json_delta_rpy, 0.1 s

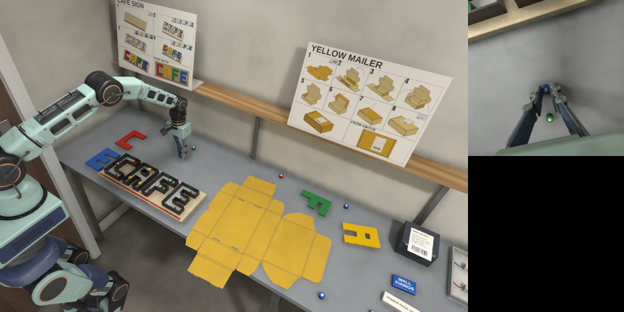R 667 -90 805, -1 0 -100, -1 100 0, 19. Base. Camera -151 -836 1760, 66 36 -66, 52 -85 5

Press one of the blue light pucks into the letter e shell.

{"arm": {"position": {"x": -1.0, "y": -0.6, "z": 4.0}, "grip": 0.06}}
